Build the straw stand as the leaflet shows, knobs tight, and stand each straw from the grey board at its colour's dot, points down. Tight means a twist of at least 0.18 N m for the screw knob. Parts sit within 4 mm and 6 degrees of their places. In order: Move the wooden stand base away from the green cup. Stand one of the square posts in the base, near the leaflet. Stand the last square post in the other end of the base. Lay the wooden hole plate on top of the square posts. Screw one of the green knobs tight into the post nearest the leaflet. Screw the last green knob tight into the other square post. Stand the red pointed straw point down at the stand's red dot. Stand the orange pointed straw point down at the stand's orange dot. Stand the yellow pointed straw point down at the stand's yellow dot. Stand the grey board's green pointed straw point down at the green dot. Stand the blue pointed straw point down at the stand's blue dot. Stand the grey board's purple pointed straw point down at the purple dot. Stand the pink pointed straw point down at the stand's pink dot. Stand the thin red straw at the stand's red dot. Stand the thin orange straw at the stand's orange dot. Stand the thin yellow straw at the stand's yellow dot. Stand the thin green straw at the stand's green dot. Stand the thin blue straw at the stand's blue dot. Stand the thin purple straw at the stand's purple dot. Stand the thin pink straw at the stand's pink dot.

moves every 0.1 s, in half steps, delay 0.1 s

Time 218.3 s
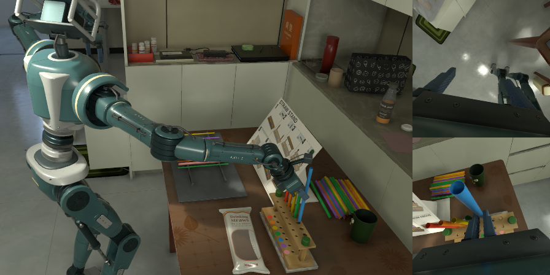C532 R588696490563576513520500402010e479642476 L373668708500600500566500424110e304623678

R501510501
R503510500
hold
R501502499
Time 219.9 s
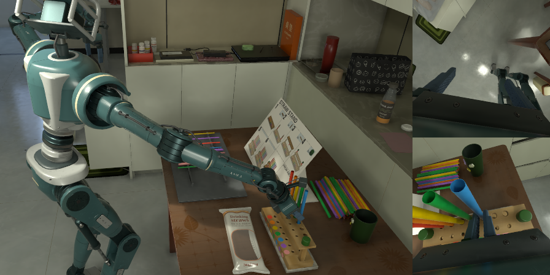C532 R588719490563576513520500402010e484647481 L373668708500600500566500424110e304623678

hold
R500500500
R500498500500500500504
hold
R500500500
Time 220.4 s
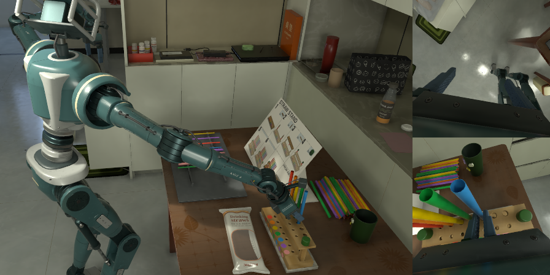C532 R588719490563576513520500402014e484647481 L373668708500600500566500424110e304623678

hold
hold
R479496497
R456494495497498500500
R434492511490490499500
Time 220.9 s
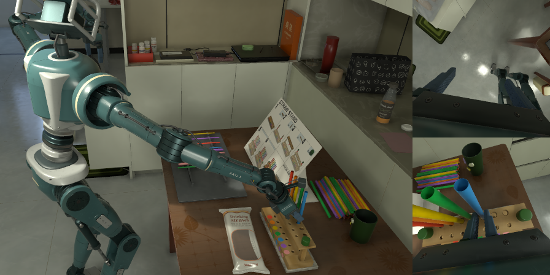C532 R586719490563577513520500402014e482646480 L373668708500600500566500425110e304623678

R421496534481480497500
R430500561473472495500
R444504581466464494500
R450508595460458494500
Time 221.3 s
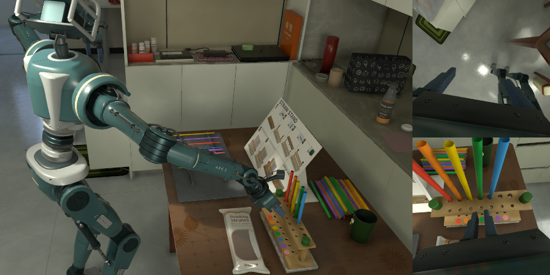C532 R571717497564576511532486406014e473640470 L373668708500600500566500424110e304622678

R447508605454452491500
R443510615450450490500
R440510618450448490500
R442508620450448490500
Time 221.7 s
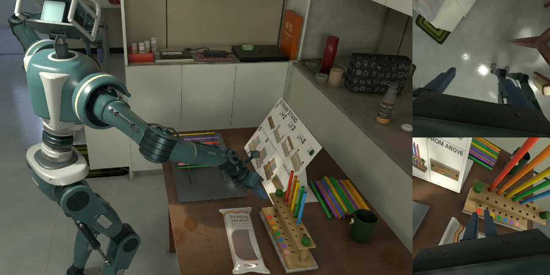C532 R559719519566575507559455433014e474640471 L373668708500600500566500425110e304622678

R442508617449448492500
R440510618449448492500e551530551
R440510618451450492500e555530568
R442508620451450492500
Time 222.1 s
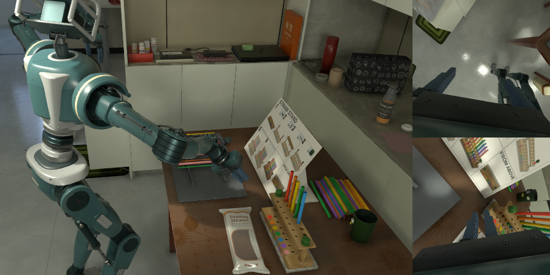C532 R544721548569572506572432488014e485647484 L373668708500600500566500424110e304622678

R439512617449448492500
R439512617449448492500
R440512618449448492500
R440512618447448490500e538526622
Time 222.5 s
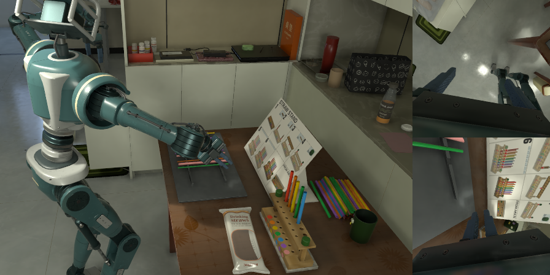C532 R530723574572569506561433542014e496655505 L373668708500600500566500425110e304622678

R439516620446444489500e529520633
R439518620444442491500e516514635
R439522617441440491500e504510637
R444522611443440489500e492504632
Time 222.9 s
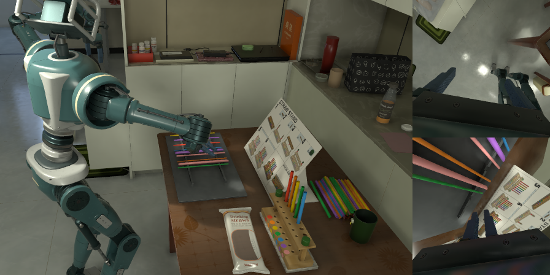C532 R516727600575566509527457586014e500659535 L373668708500600501566500424110e304622678

R448522601447444490500
R455522583456454493500
R465528563464464495500
R480530541479478497500
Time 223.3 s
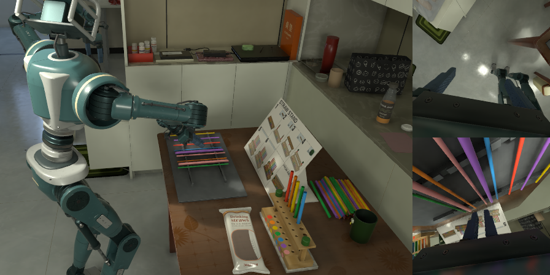C532 R506731619575564513492489599014e497659553 L373668708500600500566500425110e304622678

R490528520490490499500
R496520504497496500500
R499510499
hold
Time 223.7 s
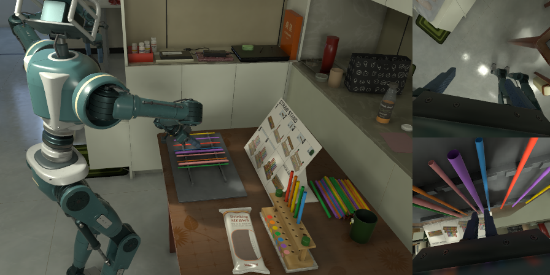C532 R503737624575565514481500598014e494662560 L373668708500600500566500424110e304622678

hold
hold
hold
R501516501
R503530500501500501500
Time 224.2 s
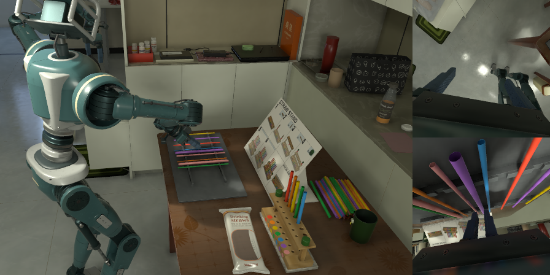C532 R504738624575565515481500598014e494662560 L373668708500600500566500424110e304623678

R501534499
R500530500
R499518501
hold
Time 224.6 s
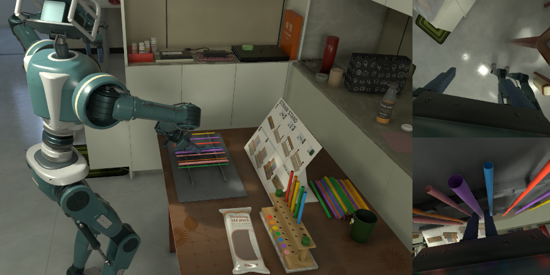C532 R504744624575565515481499598014e492666560 L373668708500600500566500424110e304623678

hold
R500498500500500500494
hold
hold
hold
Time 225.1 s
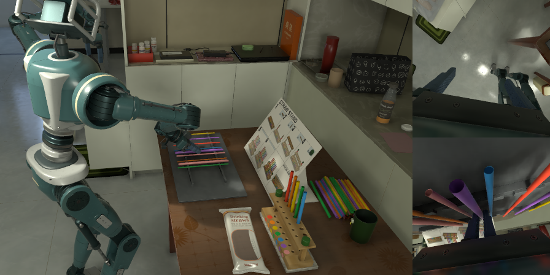C532 R504744624575565515481499598010e492666560 L373668708500600500566500424110e304623678

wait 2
R501482499500502500500
R502462494503504500500
R507444483513514503500
R518434465527526505500e527466452
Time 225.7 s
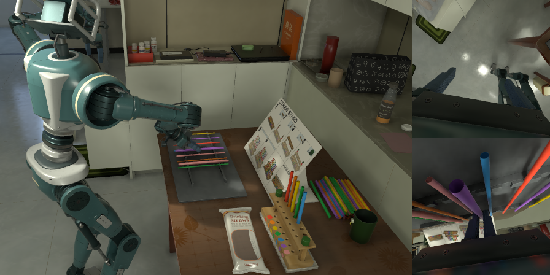C532 R504740624575565515482498598010e493664559 L373668708500600500566500424110e304623678

R529424443542544507500
R538416424556558509500
R543414415560562511500
R546416410560564511500
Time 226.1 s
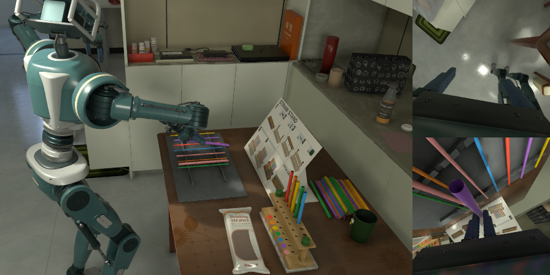C532 R510724612575566511513469594010e499658543 L373668708500600500566500424110e304622678

R550426402560562511500
R551440398556558509500
R553454392551554508500
R556466389546548509500e465468377
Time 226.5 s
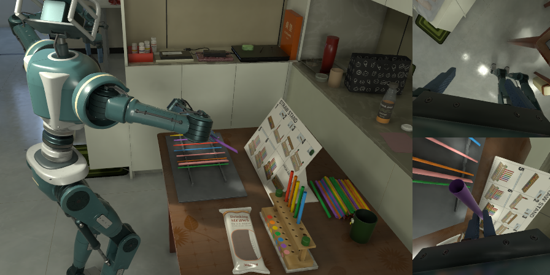C532 R520708591573568507554437556010e500653516 L373668708500600500566500424110e304623678

R557474388543544509500
R557480385542544507500
R557484385540542506500
R556484386540540506500
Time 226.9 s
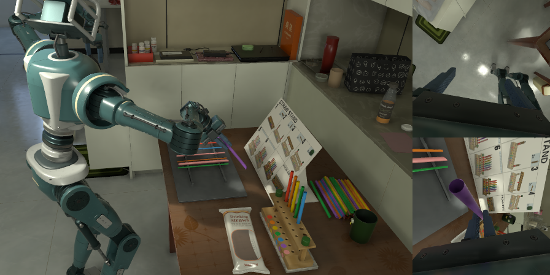C532 R535701563570572506571430504010e486645484 L373668708500600500566500424110e304623678

R557484385539542508500
R556484386539542508500
R557484385540542506500
R557484385540540506500
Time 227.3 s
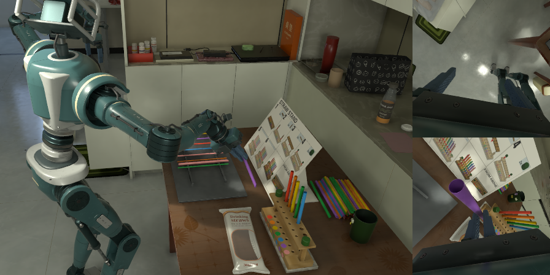C532 R546698541567574506571438466010e475640472 L373668708500600500566500425110e304623678

R557484385542540507500e456494469
R556484389539540508500e466502478
R557484388539542508500
R556484386539542508500
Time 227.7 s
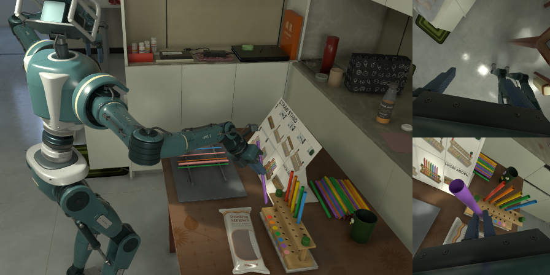C532 R559694516565575508557459429010e465638465 L373668708500600500566500424110e304623678

R556484386540542506500
R556486395539538505500
R563492411533534505500
R566500435524526506500
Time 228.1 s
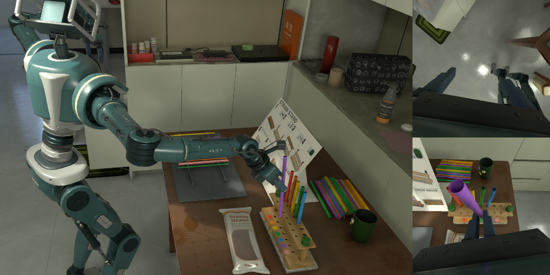C532 R572691492564576511533487406010e465638465 L373668708500600500566500424110e304623678

R565508466516516503500
R556512491507508501500
R543512503
R526510507
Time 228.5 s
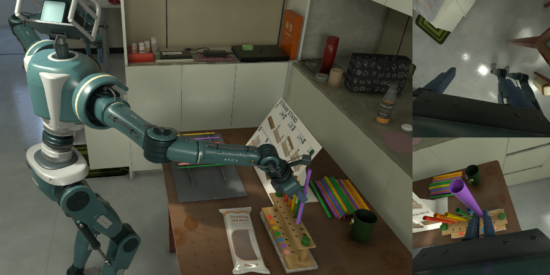C532 R587692483563576513519501402010e478641475 L373668708500600500566500424110e304623678

R513506503
hold
hold
hold
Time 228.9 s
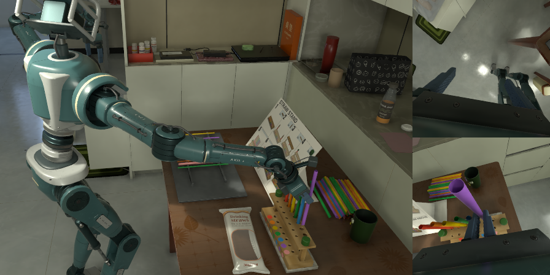C532 R589693483563576513519500402010e479642476 L373668708500600500566500424110e304623678

hold
R500502500
R497506500
R497510500
R500510500
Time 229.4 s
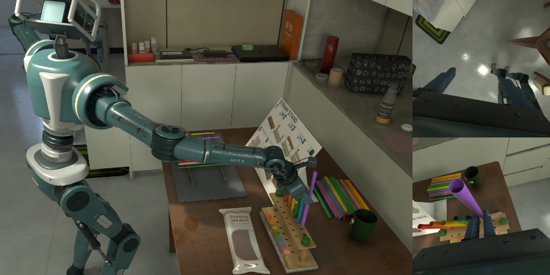C532 R589694483563576513519500402010e479642476 L373668708500600500566500424110e304623678

R503510500
R503510500
R501510499
R501510501
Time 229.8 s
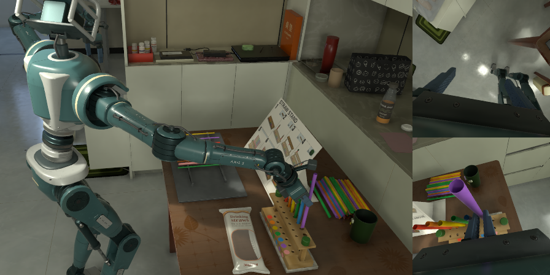C532 R589696483563576513519500402010e480642477 L373668708500600500566500424110e304623678

R501510501
R501510501
R503508500
hold
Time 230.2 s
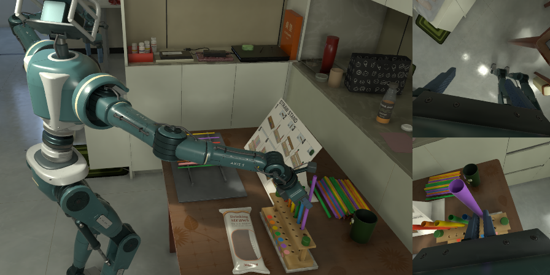C532 R590698483563576513519500402010e480643478 L373668708500600500566500424110e304623678

hold
hold
R500518500
R499540501
R499554501
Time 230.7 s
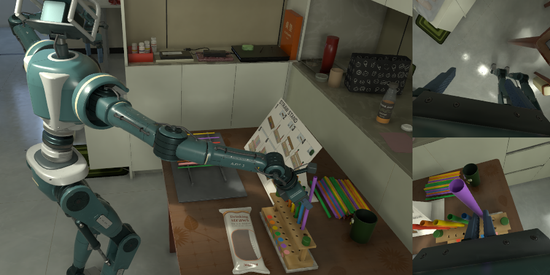C532 R590700483563576513519501402010e481643478 L373668708500600500566500424110e304623678

R497558500
R499556499
R499550499
R499538501
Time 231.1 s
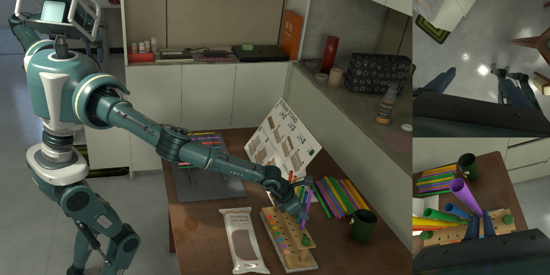C532 R589714483563576513519500402010e484647482 L373668708500600500566500424110e304623678

R500526500
R500512500
hold
R499500499
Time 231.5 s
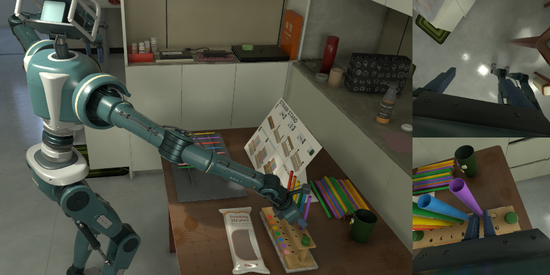C532 R589719484563576513519501402010e485648483 L373668708500600500566500424110e304623678

hold
R500500500500500500504
R500500500
hold
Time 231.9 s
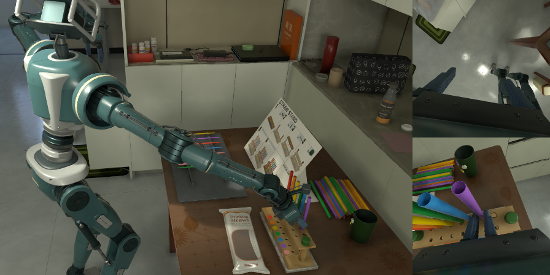C532 R589719483563576513519501402014e485648483 L373668708500600500566500424110e304623678

hold
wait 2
R480496496
R456494495497498500500
R433494510489490498500
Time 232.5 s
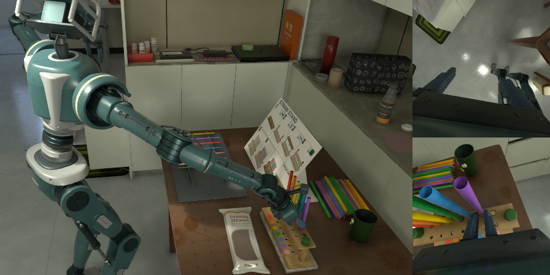C532 R585718483563577512520499402014e481645478 L373668708500600500566500424110e304623678

R423496533479478497500
R431498556471468496500
R445504577464462495500
R451508588458458493500
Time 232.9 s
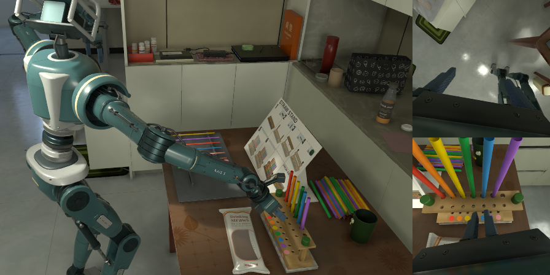C532 R569718494563577510540479411014e471638469 L373668708500600500566500425110e304623678

R449510596454452491500
R445508601450448490500
R442508607447446490500
R440510615444444491500
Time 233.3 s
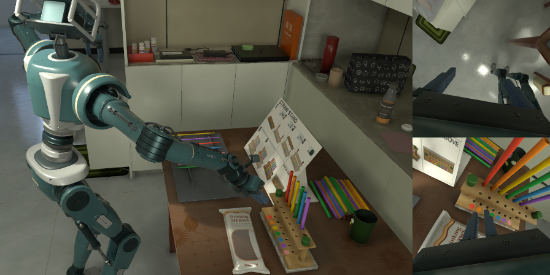C532 R557720516566575506565447446014e472638470 L373668708500600500566500425110e304623678

R439512617444442491500
R437512616444442491500
R439510614446444489500
R439510617444444491500e551538554
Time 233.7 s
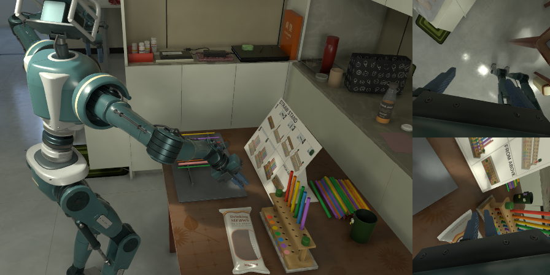C532 R544722538569572505572431496014e477643475 L373668708500600500566500424110e304623678

R437512616444444491500
R439510617444442491500
R436518617441440491500
R439518617440438489500e547544606
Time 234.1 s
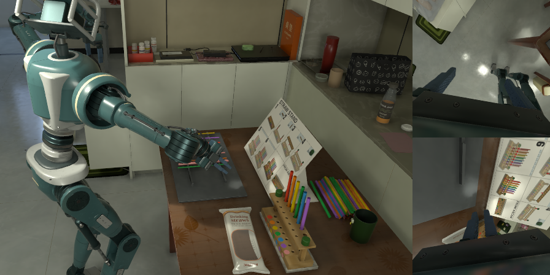C532 R530724564573568506555437555014e489652489 L373668708500600500566500425110e304622678

R439522614437436489500e541536617
R440524613436434488500e531532621
R444526602440438489500e521524615
R451524588447446490500
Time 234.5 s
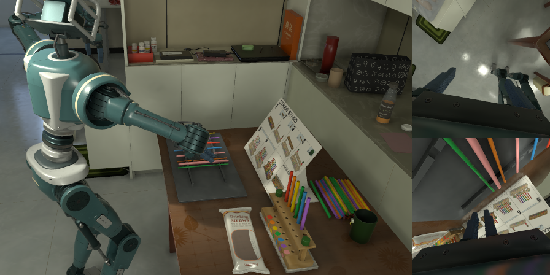C532 R516729589575565511511471595014e497661514 L373668708500600500566500425110e304622678

R463526566460458494500
R473532548471470496500
R486530525483484498500
R493524507
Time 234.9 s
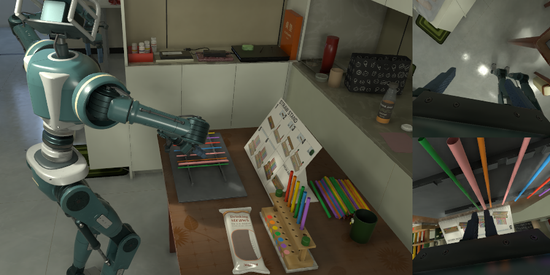C532 R509735602575565514483499598014e498665533 L373668708500600500566500424110e304622678

R499514501
hold
hold
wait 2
R500516500501498501500
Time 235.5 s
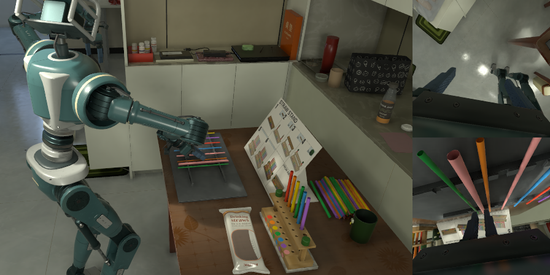C532 R509737602575565514482500598014e498666535 L373668708500600500566500424110e304623678

R500530500
R500534500
R500530500
R500518500
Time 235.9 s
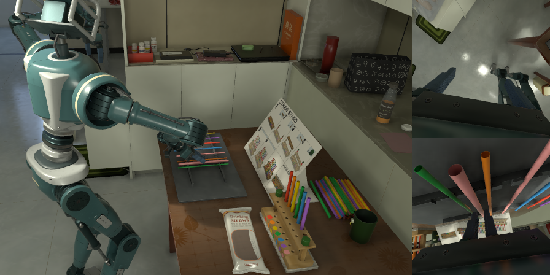C532 R509742602574565515481499598014e497669535 L373668708500600500566500424110e304623678

hold
hold
R500500500500500500494
hold
hold
